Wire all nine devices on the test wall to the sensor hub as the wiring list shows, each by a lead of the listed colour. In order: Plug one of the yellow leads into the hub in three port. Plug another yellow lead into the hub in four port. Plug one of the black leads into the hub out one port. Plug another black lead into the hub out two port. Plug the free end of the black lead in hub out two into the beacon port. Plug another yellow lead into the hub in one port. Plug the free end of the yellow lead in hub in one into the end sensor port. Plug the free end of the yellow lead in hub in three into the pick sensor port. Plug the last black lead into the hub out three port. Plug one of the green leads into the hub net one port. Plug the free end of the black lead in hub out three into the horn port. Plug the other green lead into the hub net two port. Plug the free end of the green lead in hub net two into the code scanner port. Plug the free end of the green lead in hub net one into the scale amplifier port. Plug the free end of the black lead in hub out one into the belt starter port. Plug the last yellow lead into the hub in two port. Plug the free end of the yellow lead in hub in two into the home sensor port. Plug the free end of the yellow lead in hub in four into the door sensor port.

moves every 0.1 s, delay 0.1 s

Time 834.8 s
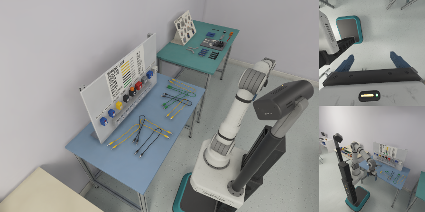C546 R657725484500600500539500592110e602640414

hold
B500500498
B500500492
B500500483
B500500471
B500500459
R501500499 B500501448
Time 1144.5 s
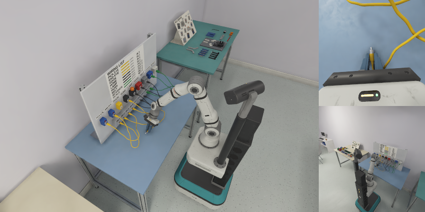C546 R476818476469588464425500566013e556699477

R521486483501502500500
R524475473501506500500
R516465470500512500500
R502460474499518500500
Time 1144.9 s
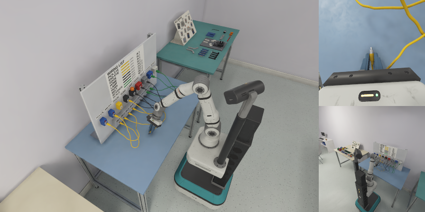C546 R484811468467589467428499570013e571693470

R486461486499523500500
R477463497500525500500
R472467508500526500500
R471471514500526500500
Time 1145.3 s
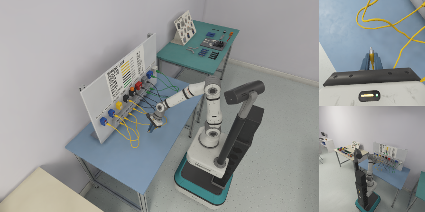C546 R479796463458588479453499588013e579691466

R470474518500526500500
R471475519500527500500
R471475520500528500500
R470475522500528500500
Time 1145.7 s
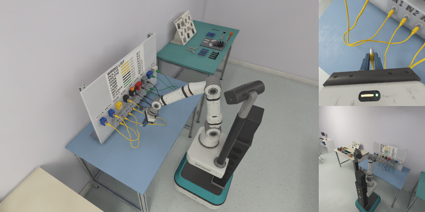C546 R468787469454588492483500599013e578691466

R467472524500530500500
R462470527500532500500
R458471529500531501500
R455476530500526501500
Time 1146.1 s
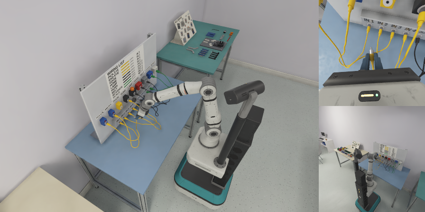C546 R455776479455589511523500597013e569693466

R459484527500518501500
R467492520500509500500
R479497513
R490499506
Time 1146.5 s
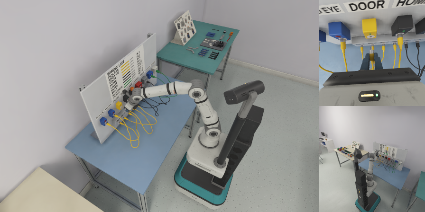C546 R439769489460589522548500588013e554699468

hold
hold
hold
hold
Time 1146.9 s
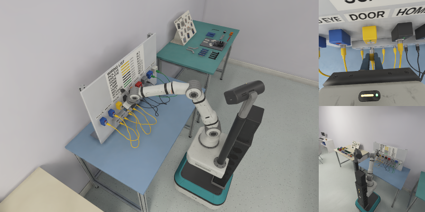C546 R436769491459589523548500587013e552700468

R499500501
R497500502
R496500503
R495500503
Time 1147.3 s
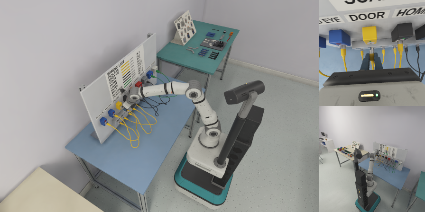C546 R436769491459589523548500587013e551701468

R495499502
R495499502
R495499503
R495500503
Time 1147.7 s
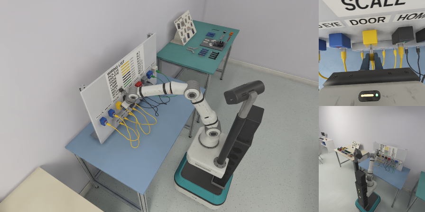C546 R434769492459589523548500587013e549702469

R495500503
R494500503
R493500504
R492500504
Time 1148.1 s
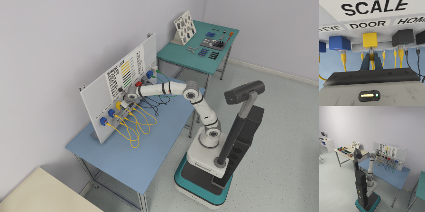C546 R432769493460589522549500587013e547703469

R491500505
R491500505
R499500500500500500500
R499500500501500501500
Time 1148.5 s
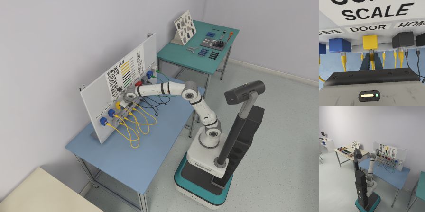C546 R431769493461589522549500587013e546704470

hold
R499500500500500501500
hold
hold
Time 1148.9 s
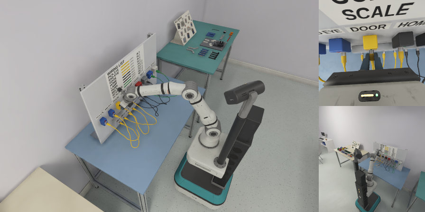C546 R431769493460589523549500587013e546704470

R500500500500500501500
R501500499
hold
hold
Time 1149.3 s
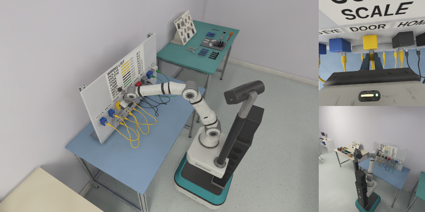C546 R431769493459588523549500587013e547703469

R502500499500500500500
hold
R500499500
hold
hold
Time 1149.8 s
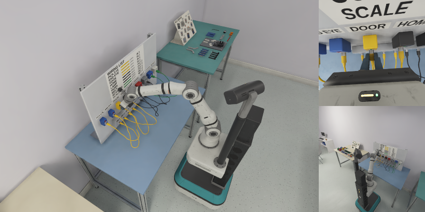C546 R431769493459588523549500587013e547703469

hold
R500500500500500500527
hold
hold
hold
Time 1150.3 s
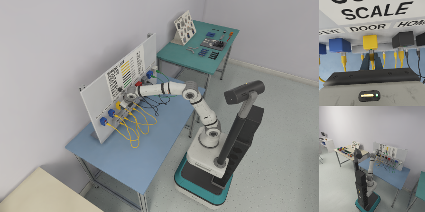C546 R431769493459589523549500587017e547703469

hold
hold
R501499500
R505492498
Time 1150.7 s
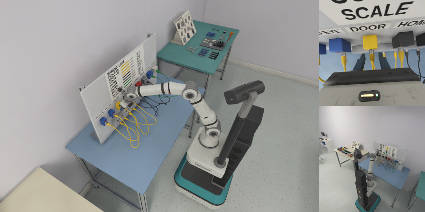C546 R431769493459589523549500587040e547703469

R511483494
R521471488
R531464482500500499500
R541462477499500498500
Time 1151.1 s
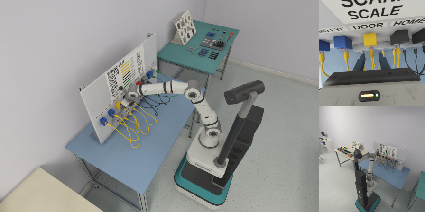C546 R435763491459589523549500587040e551701468

R548464474499500497500
R550468472498500497500
R549471473498500497500
R541477477498500497500
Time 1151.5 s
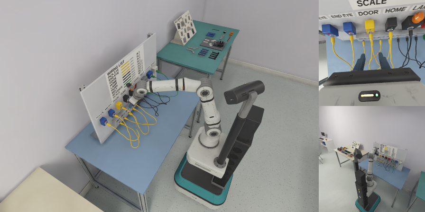C546 R453748481462590522549500587040e569693465

R532483483
R518490489
R508496496
R501500499500500499500
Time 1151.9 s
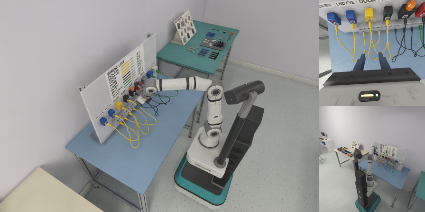C546 R466741474464591520549500587040e581691464

hold
hold
hold
hold
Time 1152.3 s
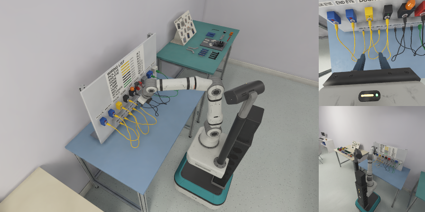C546 R466741474464591520549500587040e581691464

hold
hold
hold
hold
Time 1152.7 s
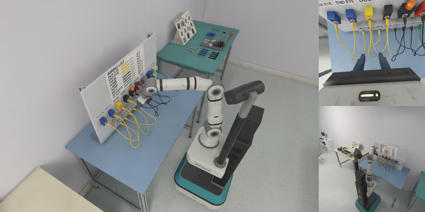C546 R466741474464591520549500587040e581691464

hold
hold
hold
hold
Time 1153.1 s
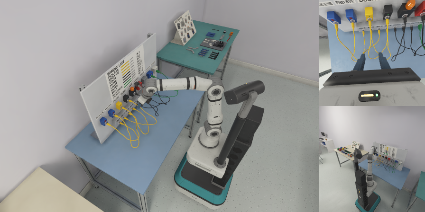C546 R466741474464591520549500587040e581691464

done
